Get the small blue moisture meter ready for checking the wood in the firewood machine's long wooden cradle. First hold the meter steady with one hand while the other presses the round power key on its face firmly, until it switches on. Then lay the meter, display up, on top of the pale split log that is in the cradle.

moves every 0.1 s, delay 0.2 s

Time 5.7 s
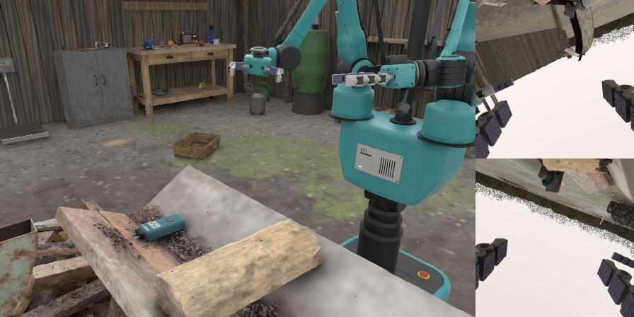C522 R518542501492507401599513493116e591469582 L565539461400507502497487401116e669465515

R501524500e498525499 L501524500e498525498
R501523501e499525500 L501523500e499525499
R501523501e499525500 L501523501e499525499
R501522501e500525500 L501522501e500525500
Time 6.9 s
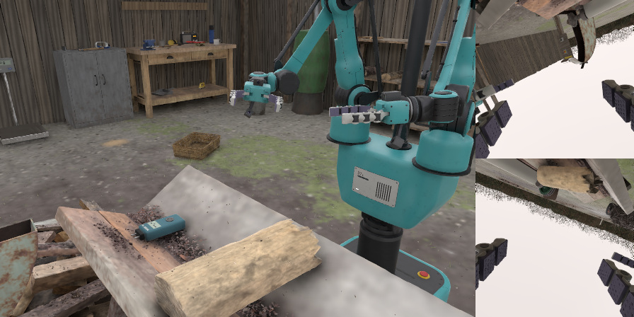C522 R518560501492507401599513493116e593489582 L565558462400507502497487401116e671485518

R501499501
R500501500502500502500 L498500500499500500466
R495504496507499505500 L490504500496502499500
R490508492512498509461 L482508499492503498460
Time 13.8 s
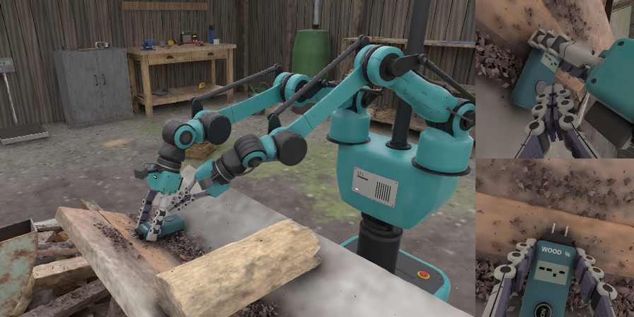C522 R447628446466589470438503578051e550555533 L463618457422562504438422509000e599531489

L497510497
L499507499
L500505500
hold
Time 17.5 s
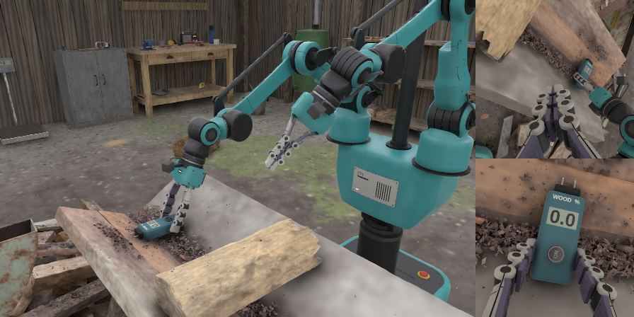C522 R460629456464588470439502579051e557531538 L525576432439579493421439509000e644492498

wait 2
R502487499 L515498494499499498540
R504474497 L531497488498498496540
R507459495 L547496482498498494540
R510450493 L555495479497498493540
R514446489 L559496476497497492540
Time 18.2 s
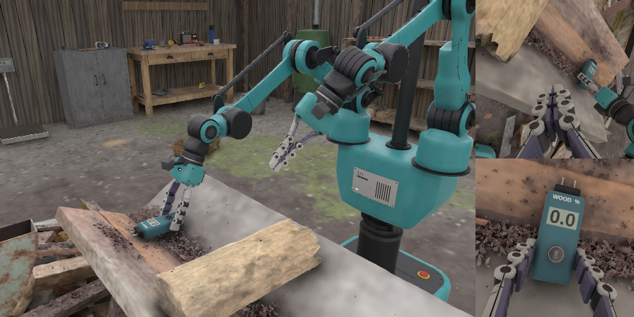C522 R460624456464588470439502579051e559528539 L531576430441580491419442509004e648490499

R520446483 L560496475497497491540
R528450476 L561496475497497491540
R534455471 L561495476497497491540
R538461467499499500500 L560495476497497492527
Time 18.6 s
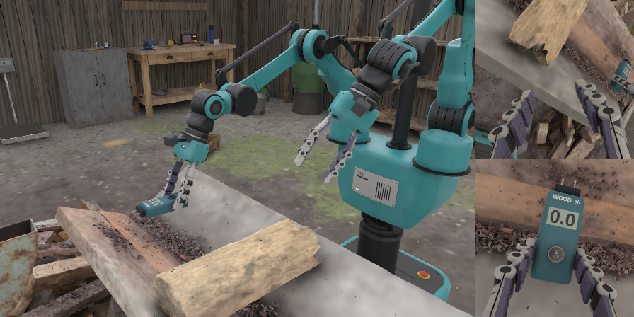C522 R466605451464588470439502579051e565520540 L552575421449585487414450508076e656488502

R540466465 L557496477497497492500
R542470463 L551496479497497492500
R543472462 L545497482498497493500
R544475462500499500500 L537496486498498494500
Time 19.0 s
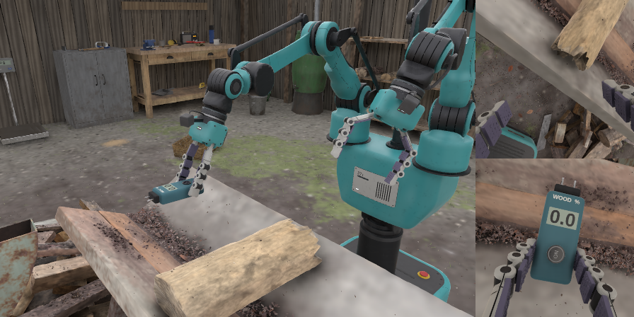C522 R479592439465588470438502579051e572516537 L573574412458589483409458507116e662487505

R545477462 L530497489498498496500
R545481461 L518497494499499497500
R546484461
R545490461499499500500 L502498500
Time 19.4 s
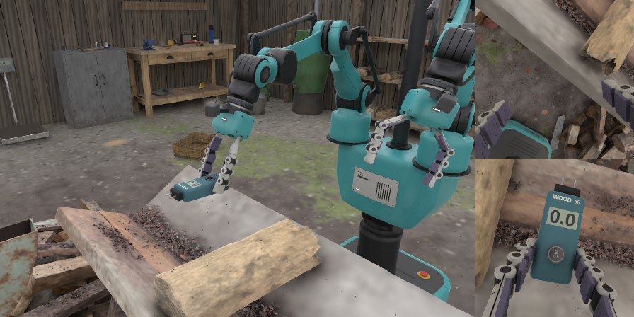C522 R495584425465589470438502578051e579517532 L586573407464591480407464505116e664486507

R544495462
R540500465
R537503469
R532505473
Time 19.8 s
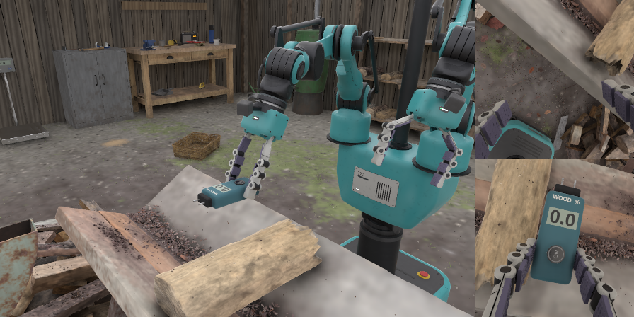C522 R511581410465589469437502578051e584522524 L587573406465592480406465505116e664486506

R527505477
R523504481
R518503486
R512500492
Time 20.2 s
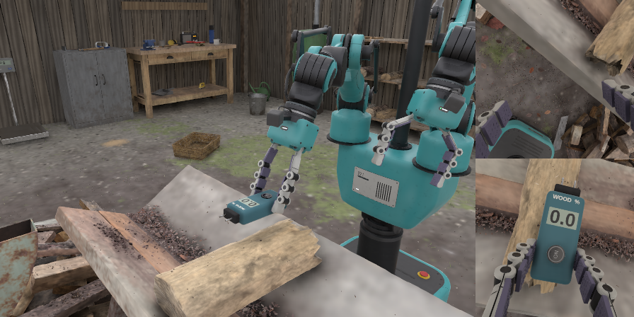C522 R522584400465589469437502578051e587528518 L587573407465592480406465505116e664486506

R505499497
hold
hold
hold
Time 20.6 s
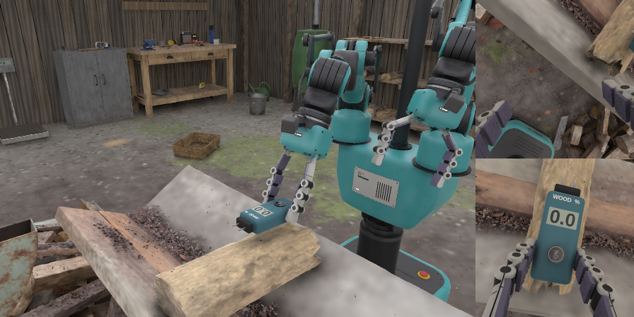C522 R526585397465588469437503578051e588530517 L587573407465592480406465505116e664486507

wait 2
R500497503 L500498502
L500498503
hold
L500498502
hold
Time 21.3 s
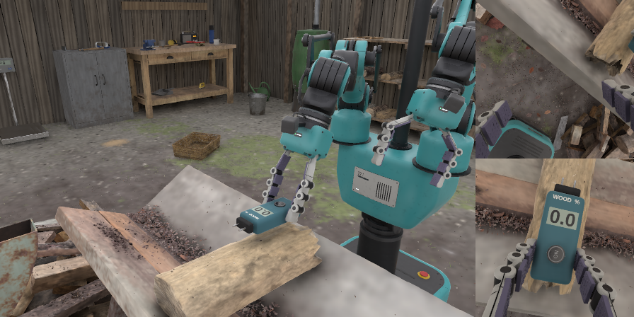C522 R526584397465588469437503578051e588529517 L587573407465592480406465505116e664486507

hold
R499505502
R499512502
R499516502
R500515501
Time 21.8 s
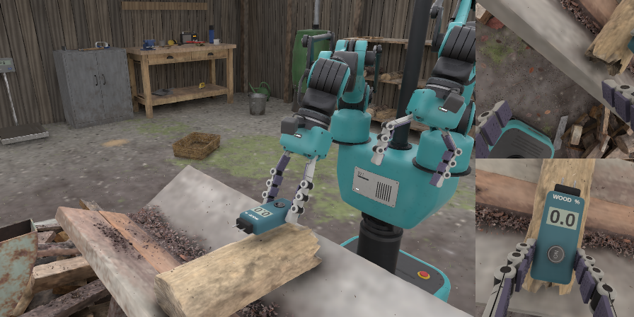C522 R526587397465588469437503578051e588529517 L587573407465592480406465505116e664486507

R500512501
R500508501
R500503501
hold
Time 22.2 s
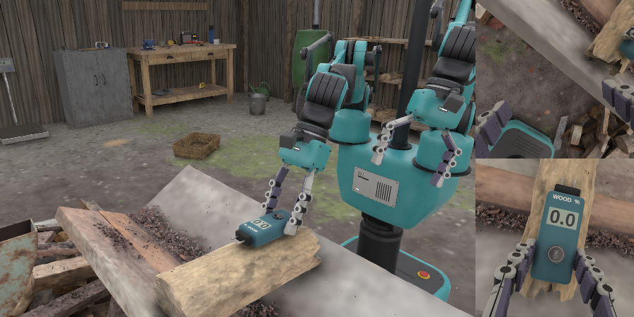C522 R526592397465588469437503578051e588530517 L587573407465592480406465505116e664486507

hold
R500501501500500500533
hold
hold
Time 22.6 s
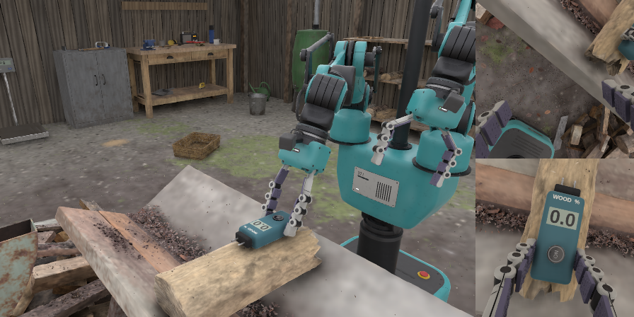C522 R526592397465589469437503578051e588530517 L587573407465591480406465505116e664486507

hold
R501497502
hold
R501496502500500500532
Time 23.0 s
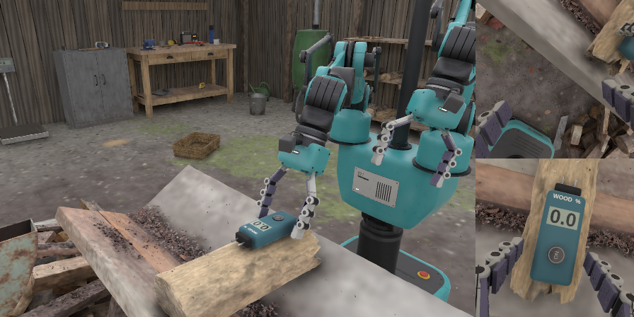C522 R526593397466589469437503578084e588530517 L587573407465592480406465505116e664486507

R505486506
R510473511
R516460518
R520454525
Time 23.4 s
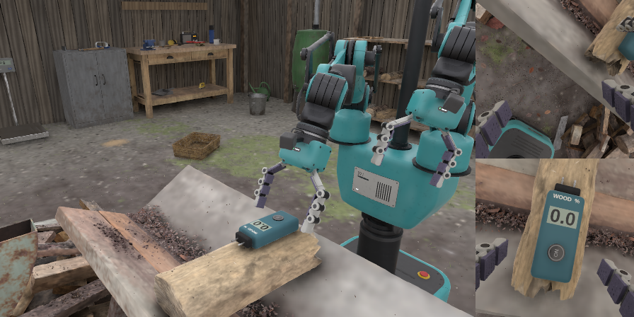C522 R527589399466589469437503578116e589527518 L587573407465592480406465505116e664486507

R522455532
R522460536
R520468536
R517475531
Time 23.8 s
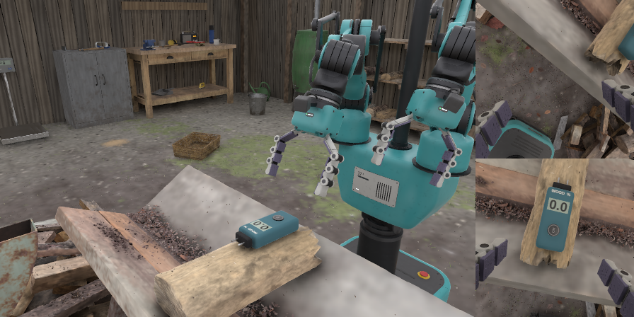C522 R534574408465589469437503578116e594512529 L587573407465591480406465505116e664486507

R510484520
hold
R501497503
hold
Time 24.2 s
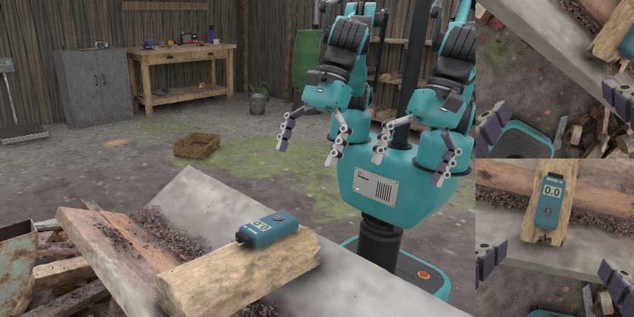C522 R539568416465588469437503578116e598504537 L587573407465591480406465505116e664486506

hold
hold
hold
hold
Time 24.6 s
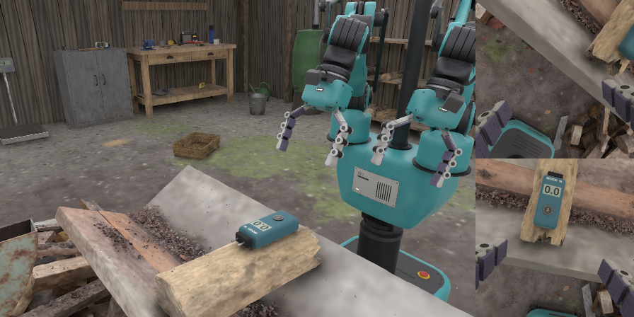C522 R539568416466589469437503578116e598504537 L587573407465592480406465505116e664486506

hold
hold
hold
hold
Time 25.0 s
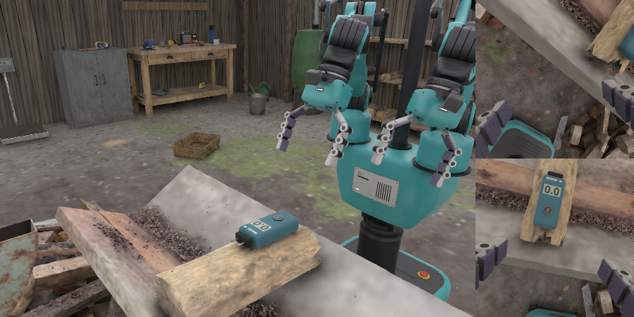C522 R539568416466589469437503578116e598504537 L587573407465592480406465505116e664486506

hold
hold
hold
hold
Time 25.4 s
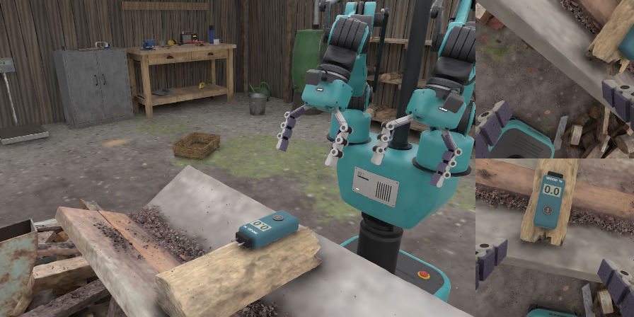C522 R539568416466589469437503578116e598504537 L587573407465592480406465505116e664486506

done
